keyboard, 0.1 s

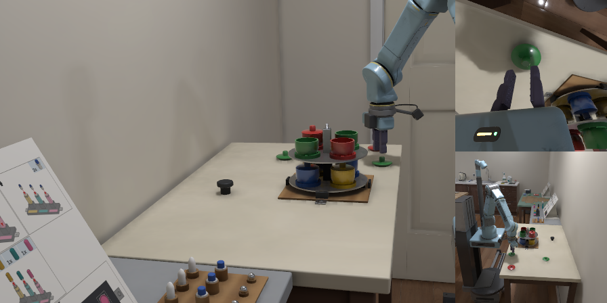R 383 378 1473, 0 100 0, 21 0 -98, 27. Base. Camera 1287, -1 24 97, 100 6 0

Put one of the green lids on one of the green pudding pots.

> d1 f9 w1
